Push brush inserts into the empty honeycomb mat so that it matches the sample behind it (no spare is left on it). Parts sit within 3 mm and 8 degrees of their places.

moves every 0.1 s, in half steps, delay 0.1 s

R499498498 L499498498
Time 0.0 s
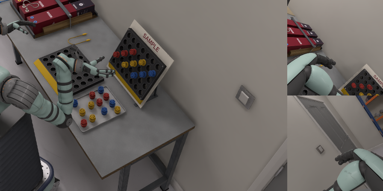C551 R492815543584508553553500415081t513490603i518589604m503590605e442879509 L389837618598510481484475405080t513510603i520411604m505411605e289877592

hold
Li501500500
Lm501500500
Li502500500m502500500
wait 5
B499496496
B498487486
B496476473
L510494489 B493464461
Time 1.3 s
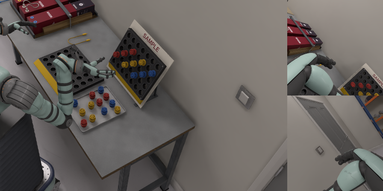C551 R493815540586508551551499414081t513490603i518589604m503590605e443879505 L392837617597510479482474405080t513510603i520411604m505411605e292877591

B491453450
B489446442
R502498492 B487441436
B487438433
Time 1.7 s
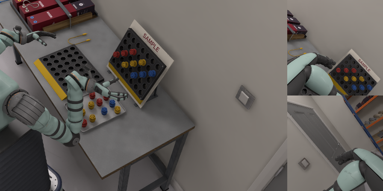C551 R511815505592508538538500408081t513490603i518589604m503590605e455879478 L422837595593510465468474409080t513510603i520411604m505411605e319877586

B487439433
B487442436
B489447442
B491455451
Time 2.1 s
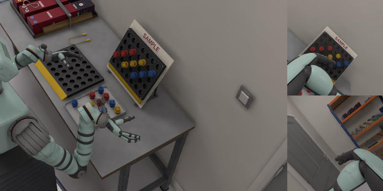C551 R525815453598508519519500402081t513490603i518589604m503590605e465879440 L456837560584510447451475417080t513510603i520411604m505411605e352877571

B493464461
B495476474
B498489488
hold
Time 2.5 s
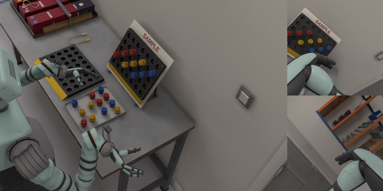C551 R528816420599508507507501400081t513490603i518589604m503590605e467879416 L472837534577511437441475423080t513510603i520411604m505411605e371877560

hold
hold
hold
hold
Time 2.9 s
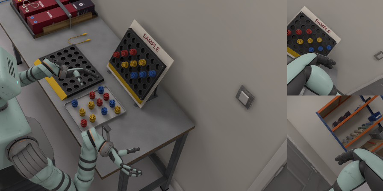C551 R527815422599508507507500400081t513490603i518589604m503590605e467879414 L472837536577510437441474424080t513510603i520411604m505411605e372877559

hold
hold
hold
L496504509503502501500t500499500i500503501m500501500
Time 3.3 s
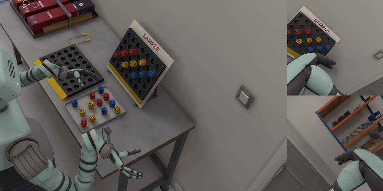C551 R528815420599508507507500400081t513490603i518589604m503590605e467879414 L473837534577510437441475424080t513510603i520411604m505411605e372877559

L496510517508504505500t500494501i500509501m500507500
L498518523515506509500t500489501i500514501m500512500
L498524530525508513500t500485501i500512500m500512500
L499532539529510515500t500487500i500510500m500512500
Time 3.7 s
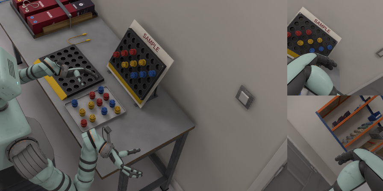C551 R528815421599508507507500400081t513490603i518589604m503590605e467879414 L472840538575517436439477424073t513505604i520421606m505417605e369874563

L498536544530512517500t500489500i500511500m500512500
L498538544531512518500t500494500i500502500
L498538542531512518500t501484498i500507499m500507499
L499540539531512518500t500499500i500503500m500502500
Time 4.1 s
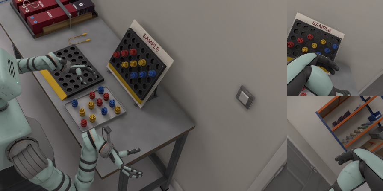C551 R528815421599508507507500400081t513490603i518589604m503590605e467879414 L472849547566540436435486425046t513490605i520432606m505432605e365865574

L499542539531512518500t500497500m500503500
L499542536532512517500t501477494i499513498m500514497
L499542536532512517500t499500500i500501500m500501500
L498544534531512518500t500506501
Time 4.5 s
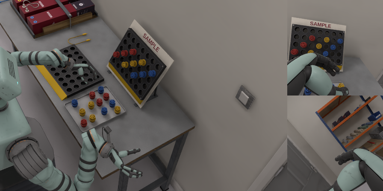C551 R528815421599508507507500400081t513490603i518589604m503590605e467879414 L471860556553562442430494429029t513480604i520438605m505438605e363857580

L499546532531512518500
L501546531531512518500
L499548529531512518500t500502500
L501550528532512517500
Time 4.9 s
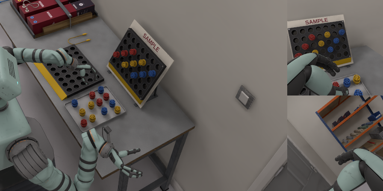C551 R528815421599508507507500400081t513490603i518589604m503590605e467879414 L471871564538581455424499435036t513485605i520437605m505436605e365853583

L500550526532512517500
L500552522530512517500
L500554519530512517500
L501554516531512518500
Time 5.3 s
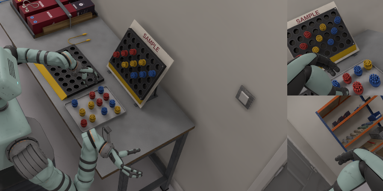C551 R528815421599508507507500400081t513490603i518589604m503590605e467879414 L471883571523593472418503443037t513486605i520436605m505436605e368852583

L500554514531512518500
L500550512529510515500
L501542509525508513500
L499528506517506508500
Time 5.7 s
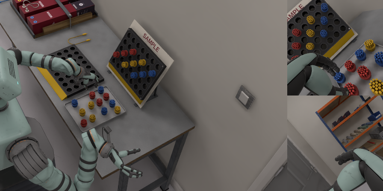C551 R528815421599508507507500400081t513490603i518589604m503590605e467879414 L471896575508599493412504452037t513486605i520436605m505436605e373854581

L498516501510504505500
L497506499
hold
hold
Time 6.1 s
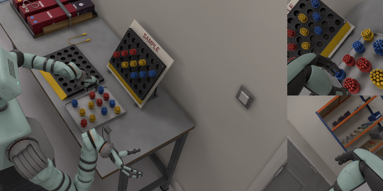C551 R528815421599508507507500400081t513490603i518589604m503590605e467879414 L471901577503600501411504455037t513486605i520436605m505436605e375855580

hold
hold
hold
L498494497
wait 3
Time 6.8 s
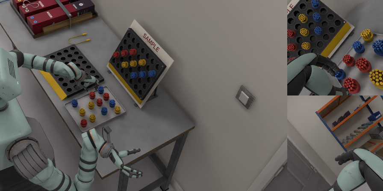C551 R528815421599508507507500400081t513490603i518589604m503590605e467879414 L470901576503600501411504455037t513486605i520436605m505436605e375855580

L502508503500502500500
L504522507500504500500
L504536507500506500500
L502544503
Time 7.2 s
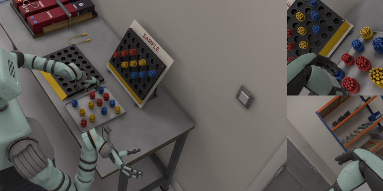C551 R528815421599508507507500400081t513490603i518589604m503590605e467879414 L471904577503600501410503457037t513486605i520436605m505436605e375856580

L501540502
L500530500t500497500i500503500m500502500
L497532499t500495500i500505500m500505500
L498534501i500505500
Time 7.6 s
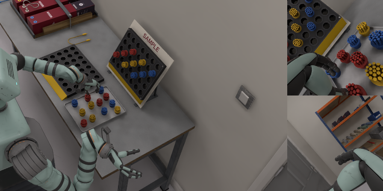C551 R527815420599508507507500400081t513490603i518589604m503590605e467879414 L472909578503600501409503458036t512486604i520438605m505437605e376858578

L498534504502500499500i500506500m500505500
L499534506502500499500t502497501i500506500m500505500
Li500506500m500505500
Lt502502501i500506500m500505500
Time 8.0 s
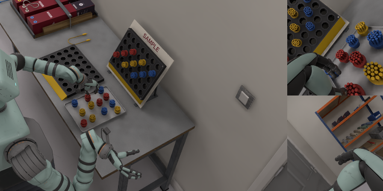C551 R527815419599508507507500400081t513490603i518589604m503590605e467879414 L472909577502600501409502458027t511484603i520445606m505443605e377858578

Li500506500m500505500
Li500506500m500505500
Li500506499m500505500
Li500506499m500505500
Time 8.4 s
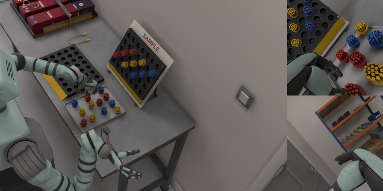C551 R527815420599508507507500400081t513490603i518589604m503590605e467879414 L472910577501600501409502458022t511485603i520452606m505449605e377858578

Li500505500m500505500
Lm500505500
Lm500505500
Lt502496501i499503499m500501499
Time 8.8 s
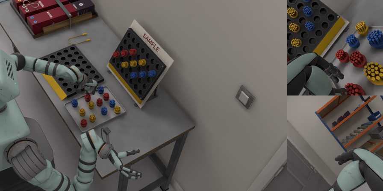C551 R527815420599508507507500400081t513490603i518589604m503590605e467879414 L472910577501600501409502458016t511485603i520457606m505455605e377858578

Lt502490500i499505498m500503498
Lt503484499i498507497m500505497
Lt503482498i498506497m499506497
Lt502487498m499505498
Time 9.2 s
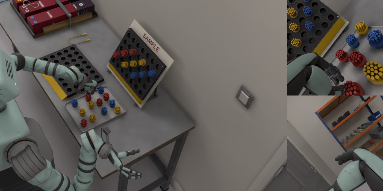C551 R527815420599508507507500400081t513490603i518589604m503590605e467879414 L471910577502600501409502458000t512474602i519464603m505460603e377858578

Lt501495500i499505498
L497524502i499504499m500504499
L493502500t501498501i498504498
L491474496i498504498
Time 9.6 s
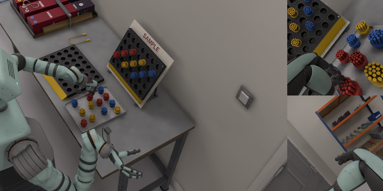C551 R528815420599508507507500400081t513490603i518589604m503590605e467879414 L473911578503600501409503458000t513465599i520462604m505462603e377859578

L488456493t501502502i500498500m500497500
L485448488t501510503i503485503m501484503
L476460482502496499500t500516503i501475502m501477502
L473476477500494500500t500516502i501476501m500478502
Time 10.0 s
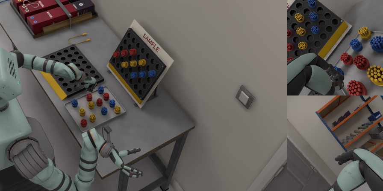C551 R528815421599508507507500400081t513490603i518589604m503590605e467879414 L470902576503600502409504458004t513472603i520457606m505454604e374856580

L478488481500494500500i500484499
L484496486i500492499
L491498494
hold
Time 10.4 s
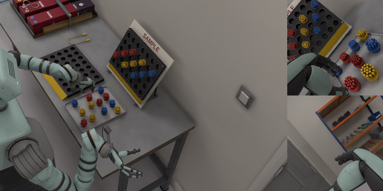C551 R528815421599508507507500400081t513490603i518589604m503590605e467879414 L466901573503600502411504455036t513485604i520436606m505436606e371857580

hold
hold
L503510501
L508522505500502500500
L509534504
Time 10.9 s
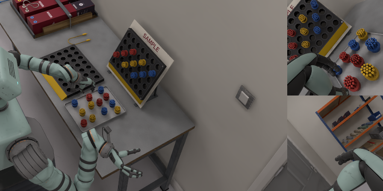C551 R528815421599508507507500400081t513490603i518589604m503590605e467879414 L466902573503600502411504455037t513486604i520436606m505436606e371857580

L508544502
L503542501
L500532500500500500500t500497500i500504499m500504499
L499520498t500495500i500506499m500506499
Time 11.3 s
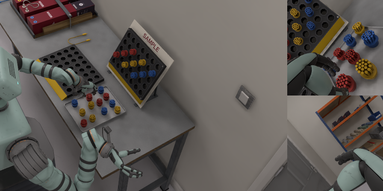C551 R528815421599508507507500400081t513490603i518589604m503590605e467879414 L468911574503600502410503456037t513486604i520436606m505436606e372860577

L497510499t500495500m500505500
L499504498t500496500i500504500m500504500
Lt500496500i500503500m500504500
Li500504500m500505500
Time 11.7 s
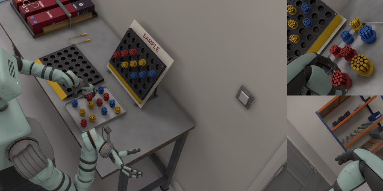C551 R528815421599508507507500400081t513490603i518589604m503590605e467879414 L468914574503600501411503455026t513481604i520441605m505442605e373862576

Lt500501500i500499500m501500500
L497494499t500494499i499501500m500502499
L497484499t501487497i499504499m500504498
L496472500502500499500t501483495i499507498m500507497
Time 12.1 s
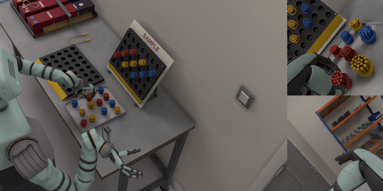C551 R528815421599508507507500400081t513490603i518589604m503590605e467879414 L468914574503600501410503456024t513480604i520442605m505443605e373862576

L489454509507496493500t501485496
L479442518512492485500t501485496i499508498m500509497
L462444536517488482500e447484513
L448452552522486479500e431482511
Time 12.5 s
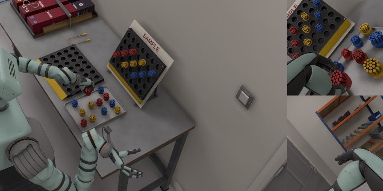C551 R528815421599508507507500400081t513490603i518589604m503590605e467879414 L465904577510599508413513452022t513478604i520443605m506444605e368860578

L438466563525486479500m499508497
L434480571524484482500
L431488575524484485500
L430494576523484488500
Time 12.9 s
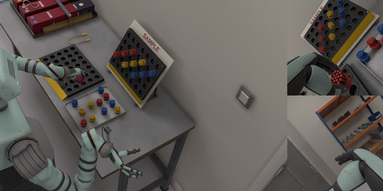C551 R527815421599508507507500400081t513490603i518589604m503590605e467879414 L452897592522594527422533447022t513478604i520443605m505444605e352856579

L431498575518482491500e442482492
L431500575516482495500e452478495
L433498576507484500500e461470501
L435496577496484505500e469458511
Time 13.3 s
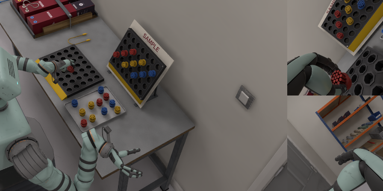C551 R527815421599508507507500400081t513490603i518589604m503590605e467879414 L437897610523588541431544443022t513478604i520443605m505444605e339852577

L435496577489484509500e477446517
L434498578485484510500e485438521
L434498578478482510500e493432523
L435500577473484510500e501432523
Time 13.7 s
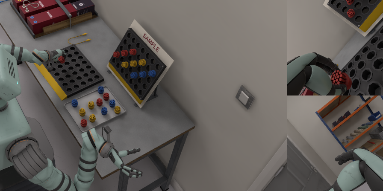C551 R527815421599508507507500400081t513490603i518589604m503590605e467879414 L422898627513593534436534431022t513478604i520443605m505444605e333840580

L439504575473486510500e510436522
L442510573472486508500
L451516560473486506500
L464520544477488505500
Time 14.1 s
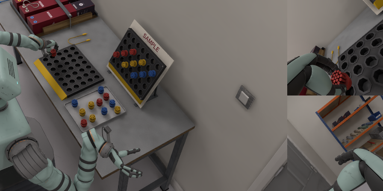C551 R527815421599508507507500400081t513490603i518589604m503590605e467879414 L408900643504599514443514419022t513478604i520443605m505444605e335827585

L480520525483492504500
L493514507489496502500
L497506499
hold
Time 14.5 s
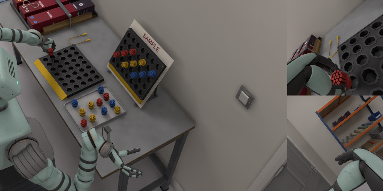C551 R527815421599508507507500400081t513490603i518589604m503590605e467879414 L405905648502600503447503415022t513478604i520443605m505444605e340826587

hold
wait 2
L503504498499500498500
L509510499
L509512499498502497500
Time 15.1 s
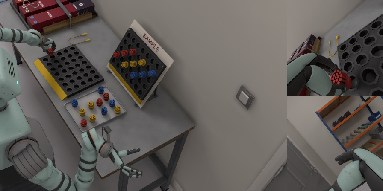C551 R527815421599508507507500400081t513490603i518589604m503590605e467879414 L405906648502600502447503415022t513478604i520443605m505444605e340827587

L504514500498502497500
L501512497
L501510497
L501514497
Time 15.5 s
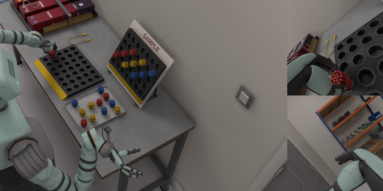C551 R527815421599508507507500400081t513490603i518589604m503590605e467879414 L406909648504600501446503416022t513478604i520443605m505444605e342830587

L501516497
L498510497
L498510497
hold
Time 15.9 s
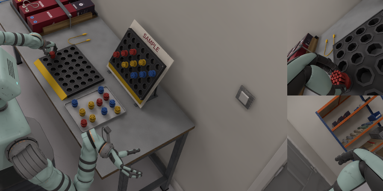C551 R527815420599508507507500400081t513490603i518589604m503590605e467879414 L406911648504600501446504416021t512478604i520443605m505444604e343832587

hold
L499496498
L498486497498498501500
L499486498500484500500
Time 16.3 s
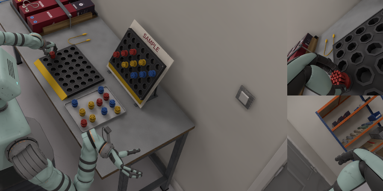C551 R528815421599508507507500400081t513490603i518589604m503590605e467879414 L406912648504600501446503416022t512478604i520443605m505444605e343832587

L499490498502474499500
L500500496502480499500
L500512496
L499510498
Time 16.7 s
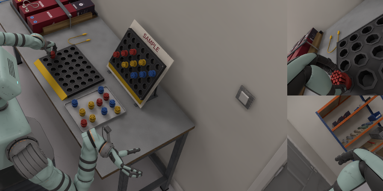C551 R527815421599508507507500400081t513490603i518589604m503590605e467879414 L407911648504600502458503410022t513478604i520443605m505444605e342834586

hold
hold
hold
hold
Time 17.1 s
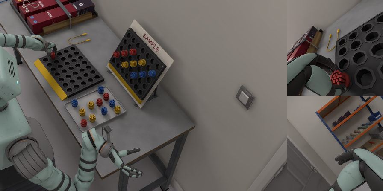C551 R527815421599508507507500400081t513490603i518589604m503590605e467879414 L406913648504600502458503409022t513478604i520443605m505444605e343835586

hold
L498488497500504500500t502478492i498511497m500511496
L498482497500508500500t503475491i498512497m500512496
L498486497500520500500i498513496m500513495
